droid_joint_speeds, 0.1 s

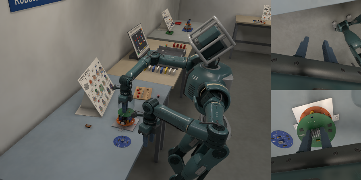R joints 97 6 -107 71 -78 78 77, 514 3 954, 0 -2 -100, -26 -96 1, 23. L joints 118 83 -112 118 -84 94 -2, 358 379 1022, -1 0 -100, -60 -80 1, 37. Torso joints 414. Base. Camera 379 1327 1819, 5 -88 -48, -100 -7 4

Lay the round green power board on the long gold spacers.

[-0.03, -0.01, -0.02, -0.02, -0.02, -0.03, -0.01, 1.00, 0.00, 0.00, 0.00, 0.01, 0.00, 0.00, 0.00, 0.66, 0.000, 0.000, 0.000, 0.00]
